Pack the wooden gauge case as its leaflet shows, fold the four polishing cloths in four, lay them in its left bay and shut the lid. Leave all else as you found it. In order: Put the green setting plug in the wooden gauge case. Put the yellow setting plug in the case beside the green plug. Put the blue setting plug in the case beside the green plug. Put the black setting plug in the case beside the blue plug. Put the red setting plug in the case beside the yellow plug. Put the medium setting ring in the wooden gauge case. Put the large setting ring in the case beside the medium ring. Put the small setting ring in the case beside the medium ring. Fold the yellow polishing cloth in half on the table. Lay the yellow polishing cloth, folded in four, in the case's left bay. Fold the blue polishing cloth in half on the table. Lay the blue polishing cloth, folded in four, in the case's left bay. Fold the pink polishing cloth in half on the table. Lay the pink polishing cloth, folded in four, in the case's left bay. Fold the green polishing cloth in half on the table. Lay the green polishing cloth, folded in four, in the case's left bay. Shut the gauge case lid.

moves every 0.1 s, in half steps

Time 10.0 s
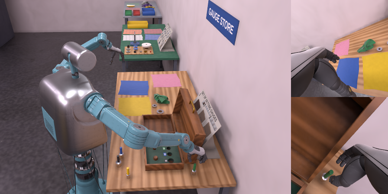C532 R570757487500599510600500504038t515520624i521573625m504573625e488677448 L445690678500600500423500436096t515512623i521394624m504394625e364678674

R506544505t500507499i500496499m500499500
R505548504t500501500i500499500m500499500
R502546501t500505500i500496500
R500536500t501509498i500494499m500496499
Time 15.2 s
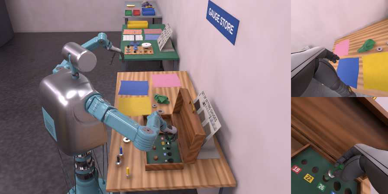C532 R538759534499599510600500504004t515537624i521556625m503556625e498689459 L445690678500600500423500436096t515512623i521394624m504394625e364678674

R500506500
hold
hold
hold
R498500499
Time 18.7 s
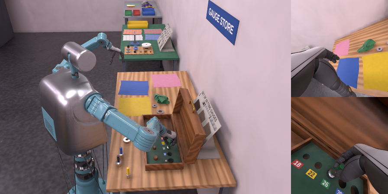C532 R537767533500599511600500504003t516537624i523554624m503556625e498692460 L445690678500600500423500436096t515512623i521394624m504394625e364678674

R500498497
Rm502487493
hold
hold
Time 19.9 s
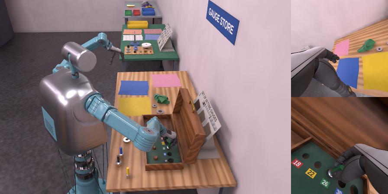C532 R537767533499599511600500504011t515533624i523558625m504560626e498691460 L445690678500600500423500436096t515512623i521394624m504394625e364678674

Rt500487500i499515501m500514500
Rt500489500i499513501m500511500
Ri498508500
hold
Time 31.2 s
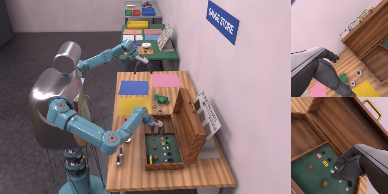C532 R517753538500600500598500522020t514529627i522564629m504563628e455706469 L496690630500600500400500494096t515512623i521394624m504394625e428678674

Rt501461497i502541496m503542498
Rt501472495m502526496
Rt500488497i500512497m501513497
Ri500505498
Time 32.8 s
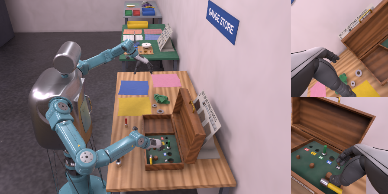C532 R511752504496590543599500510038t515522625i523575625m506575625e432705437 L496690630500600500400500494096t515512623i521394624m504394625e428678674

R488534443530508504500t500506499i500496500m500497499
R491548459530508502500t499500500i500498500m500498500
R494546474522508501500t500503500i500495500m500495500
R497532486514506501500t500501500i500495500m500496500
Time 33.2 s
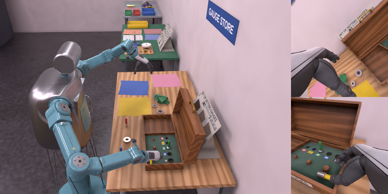C532 R509760496497581559600500505034t515523624i523572625m506572625e424706433 L496690630500600500400500494096t515512623i521394624m504394625e428678674

R498516496t501506499i500497499
Rt501516496i500493498m500494498
R500500500t500501500i500499500m500499500
Rt500505499i500496500m500496499
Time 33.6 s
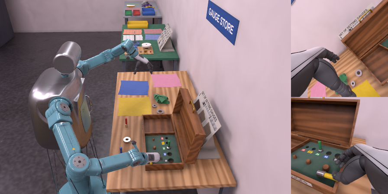C532 R509762496498580560600500504021t516532623i523567625m506568624e423707433 L496690630500600500400500494096t515512623i521394624m504394625e428678674

Rt499491502i500503501m500502501
R500502502t500491501i500504501m500504501
R498506504
R498508506
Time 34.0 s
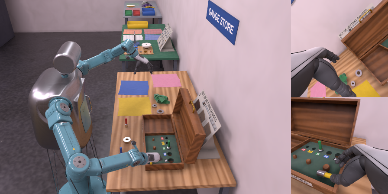C532 R509762496498580560600500504032t515524624i524571626m506571625e423707433 L496690630500600500400500494096t515512623i521394624m504394625e428678674

R497510508
R497510508
R498510506
R498508506
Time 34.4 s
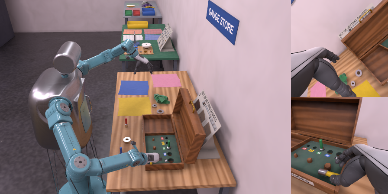C532 R508764498498580560600500504035t515522624i524571626m506572625e423708434 L496690630500600500400500494096t515512623i521394624m504394625e428678674

R498510506
R498510506
R498510506
R497510508502500502500
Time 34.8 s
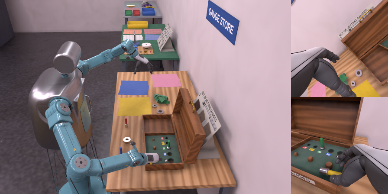C532 R508766499498580560600500504035t515522624i524571626m506572625e424709434 L496690630500600500400500494096t515512623i521394624m504394625e428678674

R497510508
R498510506500500500500
R498510506
R500510506
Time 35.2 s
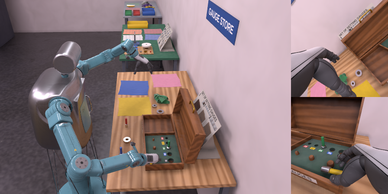C532 R507768501497580560600500504035t515522624i524571626m506572625e424711435 L496690630500600500400500494096t515512623i521394624m504394625e428678674

R500510506
R500510506
R500510506
R500512504
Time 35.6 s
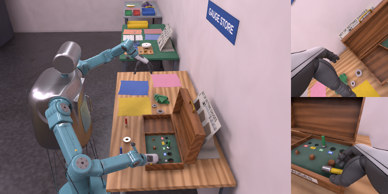C532 R507770502498580560600500504035t516522624i524571626m506572625e424712436 L496690630500600500400500494096t515512623i521394624m504394625e428678674

R500500500
Rt498500501
R500500498t497499501
hold
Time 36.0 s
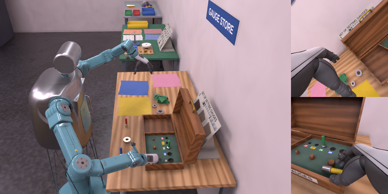C532 R507769501497580560600500504035t516522625i524571626m506572625e424712436 L496690630500600500400500494096t515512623i521394624m504394625e428678674

Rt498500500
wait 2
Rt498505500i500495500m500496500
R504500498t499506500i500494500m500495500
R506498500m500495500
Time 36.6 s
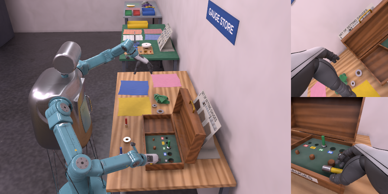C532 R507769501497580560600500504032t516523625i524569626m506570625e424712436 L496690630500600500400500494096t515512623i521394624m504394625e428678674

R508498503t499503499m500499499
Rm500498500
R502500502
R500502502
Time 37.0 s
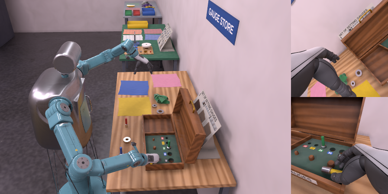C532 R508769502497580560600500504023t515528624i523565626m506566625e425712436 L496690630500600500400500494096t515512623i521394624m504394625e428678674

R500508500
R500510500
R500512502
R500510504
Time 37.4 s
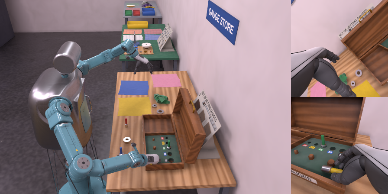C532 R508771502497580560600500504023t515528624i523565626m506566625e425713437 L496690630500600500400500494096t515512623i521394624m504394625e428678674

R500508504
hold
Rt500500501
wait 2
Rt500504500i500494500m500495500
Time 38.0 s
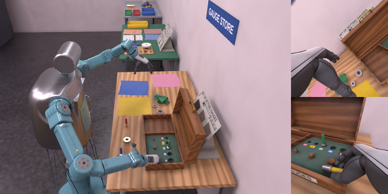C532 R508772502497580560600500504022t516528625i523565626m506566625e425713437 L496690630500600500400500494096t515512623i521394624m504394625e428678674

Rt500506500
Rt500506500i500494500m500495500
Rt499506500i500493500m500495500
Rt499501500i500495500m500495500
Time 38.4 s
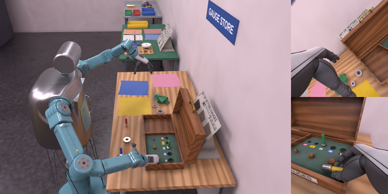C532 R508772502497580560600500504012t515533625i524560626m506560625e425713437 L496690630500600500400500494096t515512623i521394624m504394625e428678674

Ri500499499m500495500
Rt500500499m500495500
Rt500505499i500496499m500499500
Rt501510498i499493499m500498499
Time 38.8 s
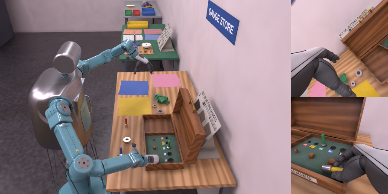C532 R508772502497580560600500504010t515532625i524558626m506556626e425713437 L496690630500600500400500494096t515512623i521394624m504394625e428678674

Rt501514496i499491498m500497497
Rm500496497
hold
Rm500495497
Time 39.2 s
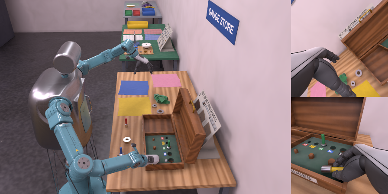C532 R508772502497580560600500504008t514534625i525557626m507557625e425713437 L496690630500600500400500494096t515512623i521394624m504394625e428678674

hold
Rt503512496
R500498500498500500500i498492497
R502488502492500499500
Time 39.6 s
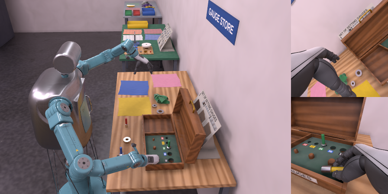C532 R508772502497580560600500504008t514534624i525557626m507557625e425713437 L496690630500600500400500494096t515512623i521394624m504394625e428678674

R504474504486500499500
R503460508478500499500t504513496
R503454512472500498500i497492497m499495498
R505458518470500498500t504514496i497491497m499494498
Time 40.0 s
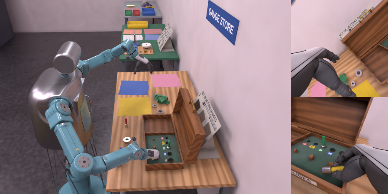C532 R509765503498588547600500504007t514534624i525557626m507556625e427711437 L496690630500600500400500494096t515512623i521394624m504394625e428678674

R508466527468500496500t504515496
R509474539468500494500
R509480545470500494500
R509486549470500494500
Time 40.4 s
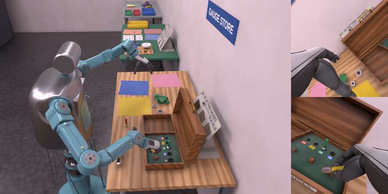C532 R511760510501596527600498504007t515535625i525557626m506555625e434711443 L496690630500600500400500494096t515512623i521394624m504394625e428678674

R509490547468498494500
R507490547468498494500i497489496
R507492547468500494500
R507492547468500494500e544496561
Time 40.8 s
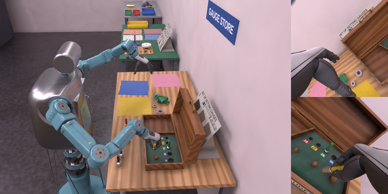C532 R513758519505600504600494506006t515535625i524558626m506555625e443713455 L496690630500600500400500494096t515512623i521394624m504394625e428678674

R509492547468500494500e542494563
R509492547470498494500e540494567
R507494547470498494500
R509492547468500492500
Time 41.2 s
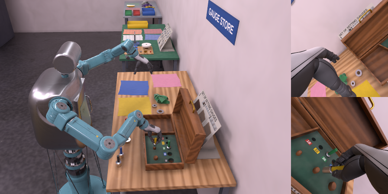C532 R515757527510598482599492508006t515535625i524558626m506555625e452712468 L496690630500600500400500494096t515512623i521394624m504394625e428678674

R507492547468500492500
R507494547470500494500
R509494547470498494500
R513496547468498494500
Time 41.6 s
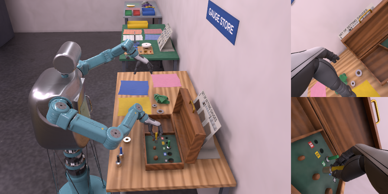C532 R517755536514591460599489510006t515535625i524558626m506555625e457711485 L496690630500600500400500494096t515512623i521394624m504394625e428678674

R519498545468500494500
R526500538474500494500
R534502528482498495500
R547510519
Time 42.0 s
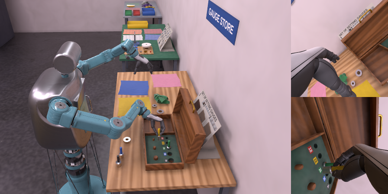C532 R522755544518581444598487513006t515535625i524558626m506555625e458708501 L496690630500600500400500494096t515512623i521394624m504394625e428678674

R559516512498500500500
R559520510
R554524508
R536526504i498488495m500497498
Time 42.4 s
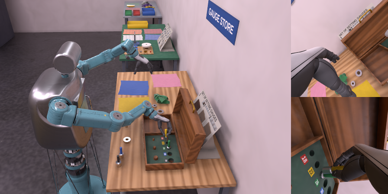C532 R534759546517580443598488513006t515535625i524558626m506555625e456706514 L496690630500600500400500494096t515512623i521394624m504394625e428678674

R520524501
R508516501
hold
R500500500
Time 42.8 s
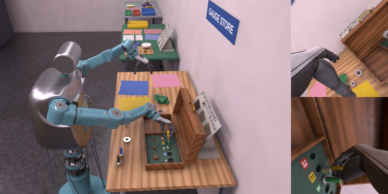C532 R537762546518580443598487513006t515535625i525557626m506555625e455707519 L496690630500600500400500494096t515512623i521394624m504394625e428678674

hold
hold
R500502500504500498500
R500504500506500498500
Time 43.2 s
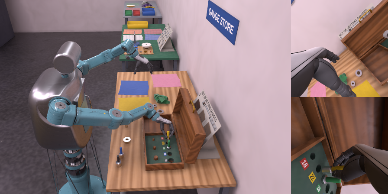C532 R537763546518581444598487513006t515535625i525557626m506555624e455707518 L496690630500600500400500494096t515512623i521394624m504394625e428678674

R500506498510500501500
R498508498512500501500
R498508498514500501500
R498508500514500499500
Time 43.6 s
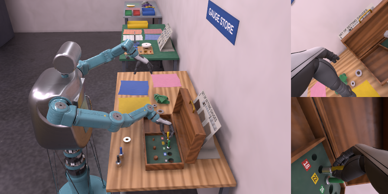C532 R536764546518585451598486512006t515535625i525557626m506555624e456708513 L496690630500600500400500494096t515512623i521394624m504394625e428678674

R500506500510500499500
R500504500506500500500
hold
hold
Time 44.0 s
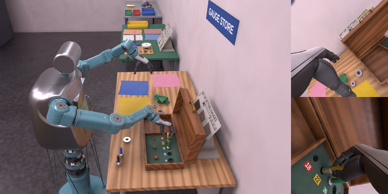C532 R536765546518588455598485511006t515535625i525557626m506555624e456709511 L496690630500600500400500494096t515512623i521394624m504394625e428678674

hold
R500502500
R498504500
R498506502e502496500
R500506500e502494502
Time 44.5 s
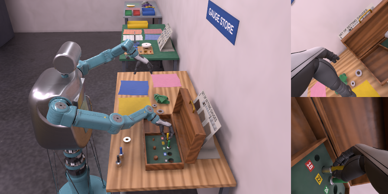C532 R536766546518588455598485511006t515535625i525557626m506555624e456709511 L496690630500600500400500494096t515512623i521394624m504394625e428678674

R502504500
R500504500
R498506500
R500508500
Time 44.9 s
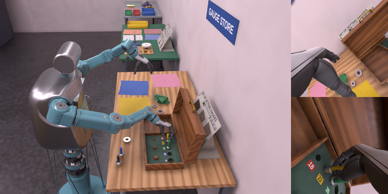C532 R536768546518588455598485511006t515535625i525557626m506555625e456709512 L496690630500600500400500494096t515512623i521394624m504394625e428678674

R500510500
R500510500t505514495i496488495m500497499
R500510500
R500510500
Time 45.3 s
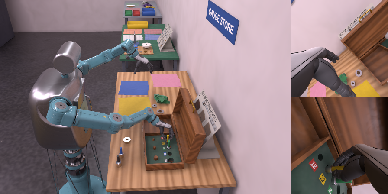C532 R536770546518588455598485511006t515535624i524558626m506555625e455710513 L496690630500600500400500494096t515512623i521394624m504394625e428678674

R500510502
R500510500
R500506500
hold
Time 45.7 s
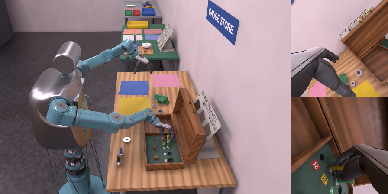C532 R536771546518588455598485511006t515535624i524558626m506555625e455710514 L496690630500600500400500494096t515512623i521394624m504394625e428678674

R500500500
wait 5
Rt503511497i498490497
Rt501504499i499496499m500499500
Rt500499500i500501500m500501500
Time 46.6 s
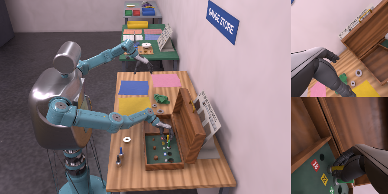C532 R536771546518588455598485511007t515535624i525558626m506555625e455710514 L496690630500600500400500494096t515512623i521394624m504394625e428678674

Rt500499500m500501500
Rt500498500i500502500m500502500
Rt500498500i500502500m500503500
Rt500495500i500506500m500507500
Rt500490500i499510499m500512500
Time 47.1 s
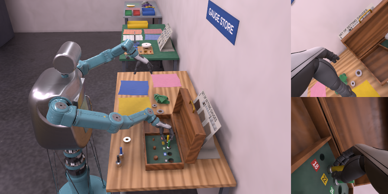C532 R536771546518588455598485511014t515532625i525562626m506560625e455710514 L496690630500600500400500494096t515512623i521394624m504394625e428678674

Rt500489500i499511499m500513500
Rt500492500m500509500
hold
hold
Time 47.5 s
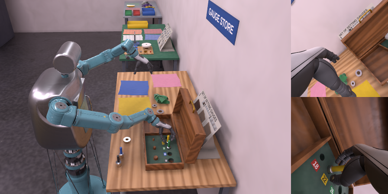C532 R536771546518588455598485511035t515522625i524572625m506572625e455710514 L496690630500600500400500494096t515512623i521394624m504394625e428678674

R500498500
R498480504
R495460508
R491440511
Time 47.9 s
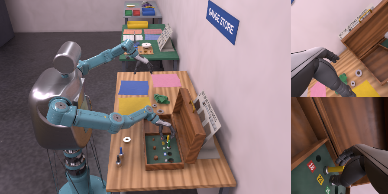C532 R536766547518588455598485511036t515521625i524572625m506572625e456709512 L496690630500600500400500494096t515512623i521394624m504394625e428678674

R487430511502498500500t500499500i500501500m500501500e520472469
R472436498510494507500e523476433
R457452487519488513500e516488405
R467472486517490511500
